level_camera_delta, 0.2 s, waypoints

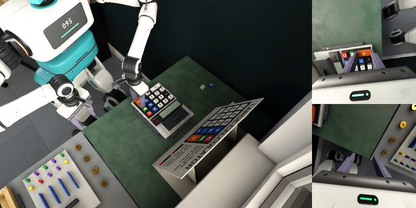R -339 818 423, 0 100 0, -52 0 -85, 70. L -114 858 544, 0 100 0, -67 0 75, 50. Base. Camera 905, -3 85 52, 100 3 0

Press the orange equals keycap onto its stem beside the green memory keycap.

R500500500 L500508500500500500490 B500500500
